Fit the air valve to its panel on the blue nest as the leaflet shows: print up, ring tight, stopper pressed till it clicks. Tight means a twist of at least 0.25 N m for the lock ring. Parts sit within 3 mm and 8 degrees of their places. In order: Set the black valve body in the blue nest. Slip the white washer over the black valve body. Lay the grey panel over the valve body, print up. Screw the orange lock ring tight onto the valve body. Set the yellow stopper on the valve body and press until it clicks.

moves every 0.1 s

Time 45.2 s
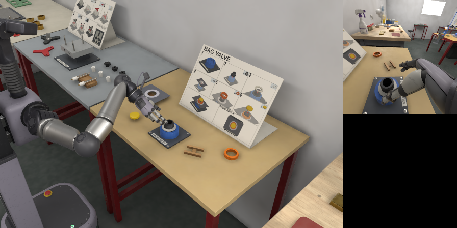C536 R488699524567572518527500404081t512490603i519588605m505584606r492534555e424692474

hold
Rm500502500
hold
R498499503501501501500t500510501i500494501m500493500
R494499511504504503500t500516501i500488501m500487500
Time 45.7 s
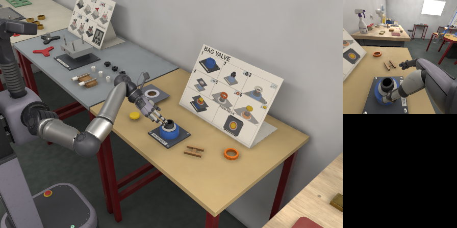C536 R488699524566573518526500403079t513494604i520585605m505586605r492534555e424692474

R490499522508508505500t500515501i500487500m500488500
R485500535512512508500t500512500i500489500m500488500e509465526
R480500546516515511500t500513500i500489500m500488500e509456535
R476501555518519514500t500512500i500488500m500488500e508451543
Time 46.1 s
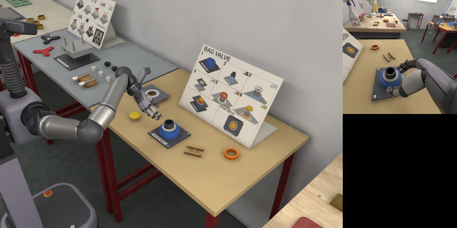C536 R483699535562576520514515402046t513511605i520570606m505570605r492534555e427684481

R473501560521521515500t500506500i500489500m500489500e504450548
R472503563522522516500t500504500i500495500m500495500e500452551
R471504564523523516500t500499500i500499500e495455551
R471506564523523517500t500504500i500498500m500499500e492460550
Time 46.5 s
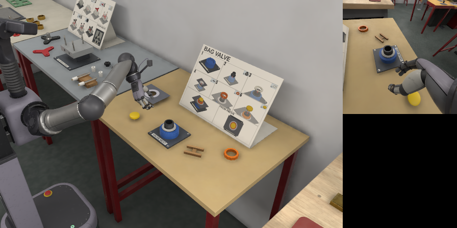C536 R476700551555580523490534406034t513516605i520562605m505563605r492534555e427669496

R471509564523523516500t500502500i500498500m500498500e494471547
R471511564523523516500t500504500i500497500
R472513562523523516500t500501500i500499500
R474514558522521515500
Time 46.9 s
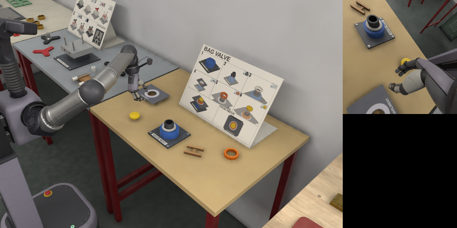C536 R466704573547582531458552426029t513519605i520560605m505561605r492534555e426661510

R477513552520518514500t500499500
R481511543516515511500
R485508532512511509500
R490505519
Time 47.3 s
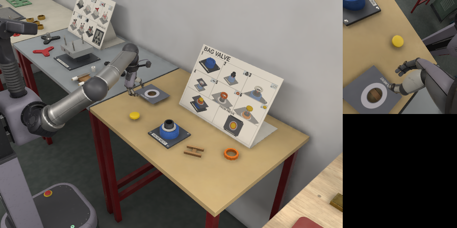C536 R461708587543582537441557443030t513518605i520560605m505561605r492534555e428663518

R494502510504503503500
hold
hold
hold
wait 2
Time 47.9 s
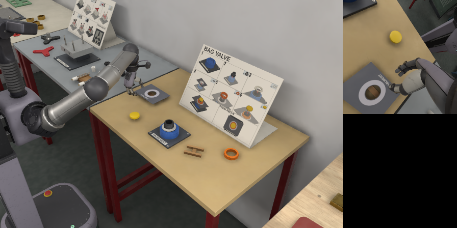C536 R460708588542582538439557445030t513518605i520560605m505561605r492534555e428663518

R502509503500500499500
R506518507
R508525510
R509526510500501499500
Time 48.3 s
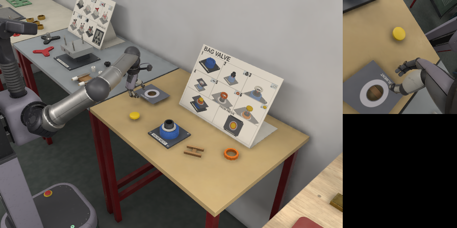C536 R462713590543582538439557445030t513518605i520560605m505561605r492534555e429665520

R507523509
R506518507
R507512508
R508507509
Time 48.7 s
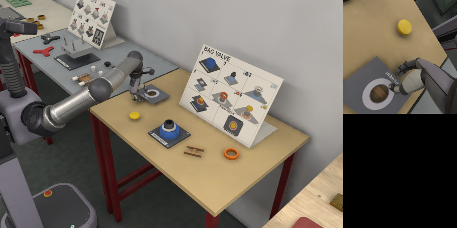C536 R464719592543582538439558446030t513518605i520560605m505561605r492534555e430667523

R509503510
R509501510
R506500507
R504500505
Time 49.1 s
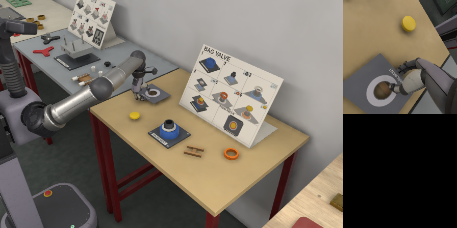C536 R467720595543582538439558446030t513518605i520560605m505561605r492534555e430668527

Ri500501500
hold
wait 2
Rt500505500i500495500m500496500
hold
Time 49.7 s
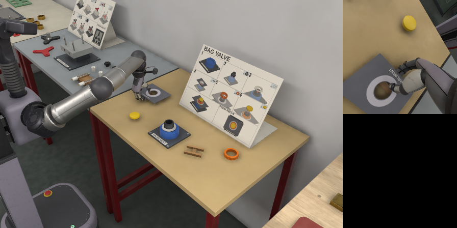C536 R467720595543582538439558446029t513519605i520560605m505560605r492534555e430668527

Rt500505500i500495500m500495500
Rt500505500i500495500m500495500
Rt500504500i500495500m500495500
Rt500504500i500494500m500495500
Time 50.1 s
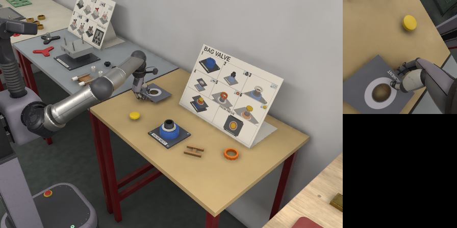C536 R467720596543582538439558446016t513525605i520553606m505554605r492534555e430668527

Rt500505500i500494500m500495500
Rt500505500i500494500m500495500
Rt500505500i500494500m500495500
Rt500505500i500494500m500495500
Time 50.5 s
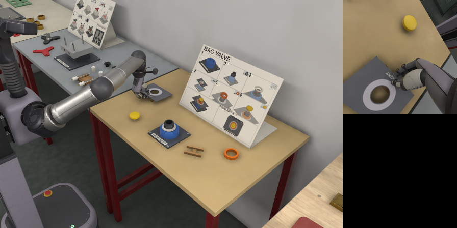C536 R467720596543582538439558446006t513529605i520547606m505547606r492534555e430668527

Rt500500499i500499500m500495500
Rt500508498i499495498m500498499
Rt501514495i498492497m500496497r500500498
Rt502520492i498492496m500495496
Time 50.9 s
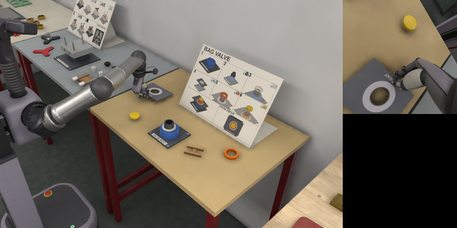C536 R467720596544581538439558446002t512530605i520543606m505545605r492534554e430668527

R499499500501500499500i498493496r500500497
R498499500503500497500t503520492i498491496m499493496
R498498499505500494500t503519493r500500498
R498498499508500490500r500500498
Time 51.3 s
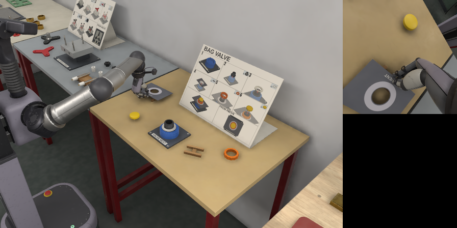C536 R467720596546579540440561448000t512532604i521543606m505545604r492534552e430668525

R498497499511500487500
R497498499513500485500m500494497r500500498
R496497498514500483500
R495496498515500482500i497493497r500500498
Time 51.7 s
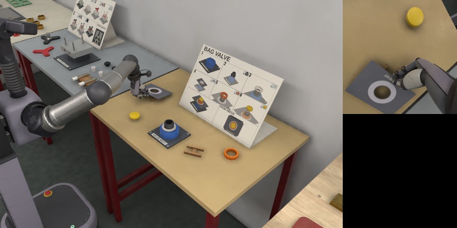C536 R468719595557566549451575456000t512532604i521541605m505543604r492534550e430666517

R494494497516500482500
R493492496516499482500
R492490495516499482500t504519492r500501499
R490488494516499482500
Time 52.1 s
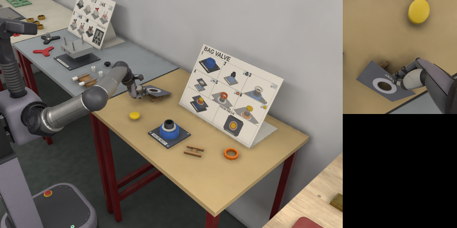C536 R466715594569541560469591472000t512532604i520540605m505543604r492534548e429666507

R489485492516500482500
R487483491516500482500
R487481491516500482500i498496498m499496498r499501499
R487482491514499484500
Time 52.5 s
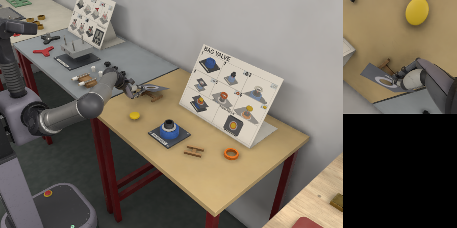C536 R463710591574517565488599489000t511532604i519539605m505543604r491535547e427667497

R489484493512499486500
R491487494510499489500
R493491496507500492500
hold
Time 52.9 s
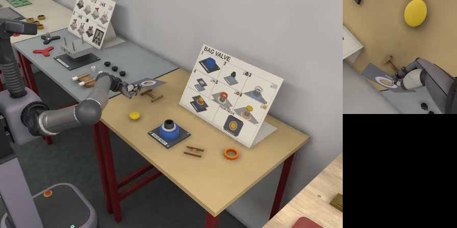C536 R461706590575502566498600498000t511532604i519540605m505543604r491536547e426670491

hold
hold
hold
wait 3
R503498492501500500500t506519492m500496499
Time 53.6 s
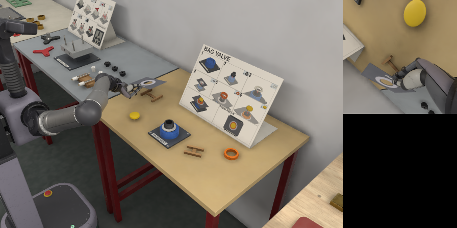C536 R460705589575500566500600500000t511532604i519540605m505543604r491536547e426670490

R506498481502500501500e500525476
R511498467503500501500e499546461
R514498456503500502500e496564453
R518498447504500502500e489578451
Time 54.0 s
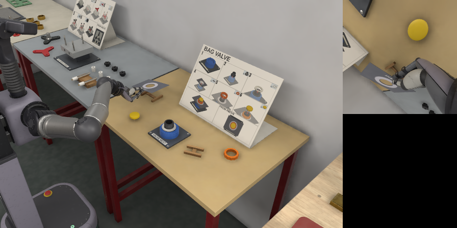C536 R464705579575499566499600503000t511532604i519540605m505543604r491536547e425681481

R521497440505501502500
R522498436505501502500
R523497434505501502500e468576467
R522498433505500503500e466565476
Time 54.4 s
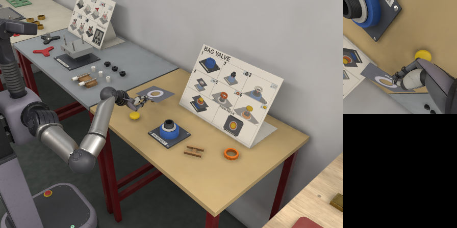C536 R471704560575498566496600508000t511532604i519540605m505543604r491536547e419706468

R523497433505501503500t506520492i500497499m500495498
R523497432505501502500
R523498433505501502500
R522500435505501502500
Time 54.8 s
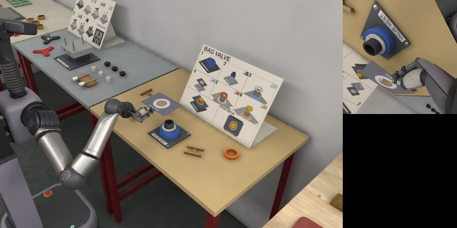C536 R478703539576496565493599514000t513533604i520541605m506544605r491536547e409722463

R521502438505500502500i498494497m499494497
R519504445505500502500
R516506454504500502500
R512505465503501501500
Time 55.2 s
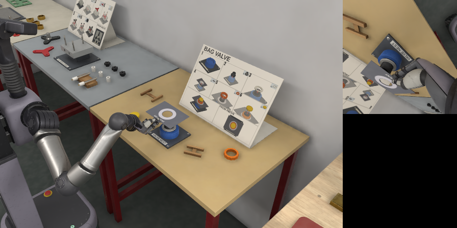C536 R484704522576495565491598519000t512533604i520540605m505543604r491536547e404729462

R508503474502501501500e493503498
R505502485e494499496
R503502492t505519492i498496498e495496495
Re496497496
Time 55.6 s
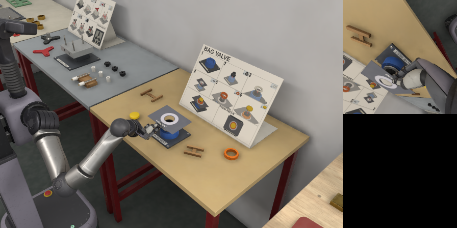C536 R486705516576494565490597520000t512533604i519541605m505543604r491536547e402730461

hold
hold
hold
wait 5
R499501500496498498500
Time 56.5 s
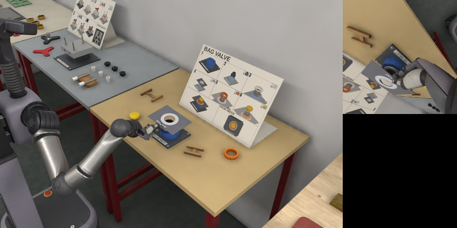C536 R486705516576494565490597520000t512533604i519541605m505543604r491536547e401729461

R499503499492497497500
R499505499492497497500
R499505500
R499505501
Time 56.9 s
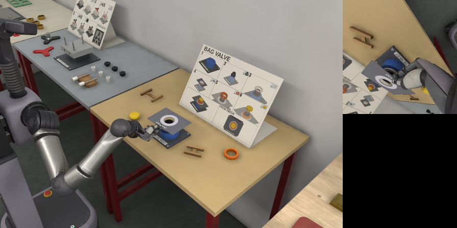C536 R486707516574497567492599513000t512533604i519541605m505543604r491536547e401729461

R499505501
R499505501
R499505501
R500506501
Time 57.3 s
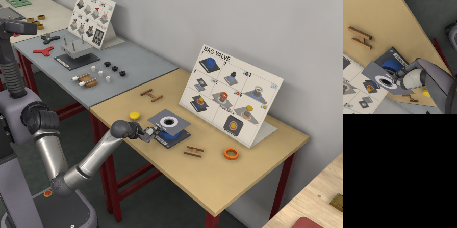C536 R486708516574497567493599512000t512533604i519541605m505543604r491536547e400730461

R500508501
R500510501
R499511501
R499509501
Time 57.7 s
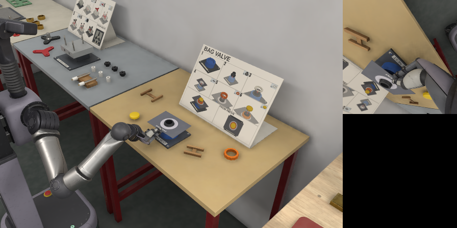C536 R486712516574497567493599513000t512533604i519541605m505543604r491536547e399731460

hold
R500503500
hold
hold
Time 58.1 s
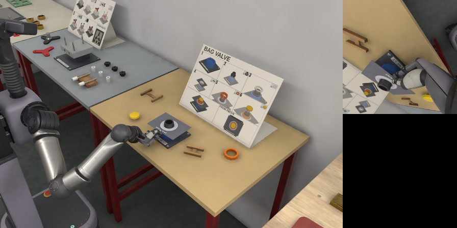C536 R486713516574497567493599512000t512533604i519541605m505543604r491536547e398732460

hold
hold
R499498501t502510496i500498499m500498499
R499497501t500499500i500501500m500499500
R498496500t500499500i500502501m500502500
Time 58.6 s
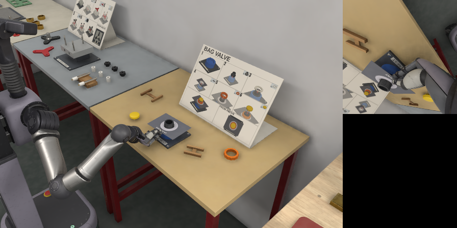C536 R486713516574497567493599513000t512532605i519541605m505543604r491536547e398732460

R497496499t501498500i500504501m500503500
R494496497t501498499i500506501m500505500
R492497494t501493499i499512500m500508500r500499502
R489496491t500485500i500520500m500516501r500499504
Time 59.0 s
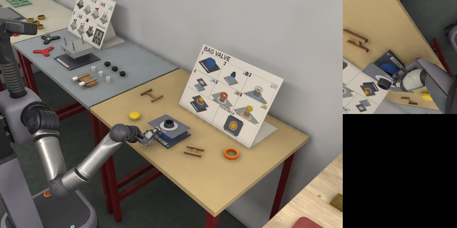C536 R485712515574497567493599512006t512528604i519545606m505548604r491536547e398732460

R487494489t500484500m500517501r500500505
R486489489t500489500i501515499r501499505
R486482490r501499504
R488472491i501504500r500499503
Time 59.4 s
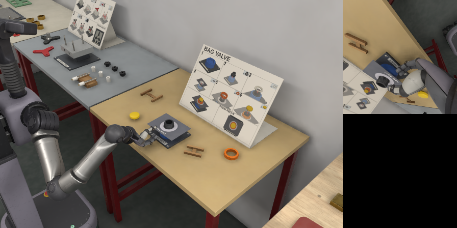C536 R481709511574497567493599513039t512514604i519564605m505565605r492534553e396733460

R490464493
R493458495r500500501
R496456498
R498461500
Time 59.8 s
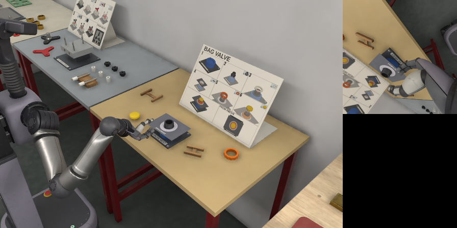C536 R478698509574497567492599512040t512513604i520566605m505565605r492534555e400729460

R499467501
R499479501
R499488501
hold
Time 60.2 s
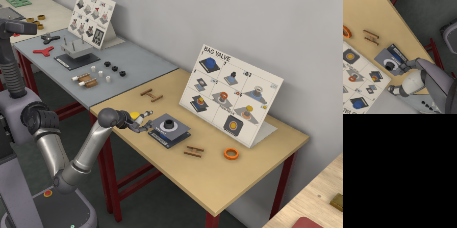C536 R478690509574497567492599512040t512513604i520566605m505565605r492534555e403724460

hold
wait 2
R500498501
R500493501e500495500
R500486501e500487500
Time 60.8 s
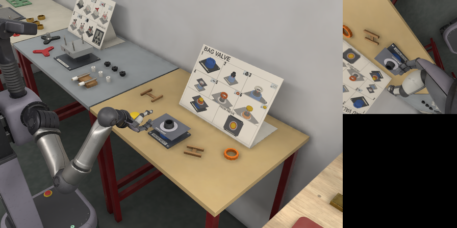C536 R478689509574497567493599513040t512513604i520566605m505565605r492534555e404724460

R499478501e500479500
R499470501e501473500
R499466501e502469500
R500467501e502469500
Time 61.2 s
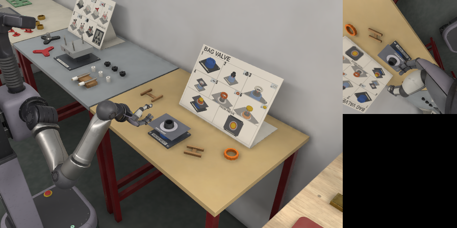C536 R478682509574497567493599513040t512513604i520566605m505565605r492534555e404716460

R500470501e501472500
R500474501e500474500
R500473501e500474500
R500474501e499475500
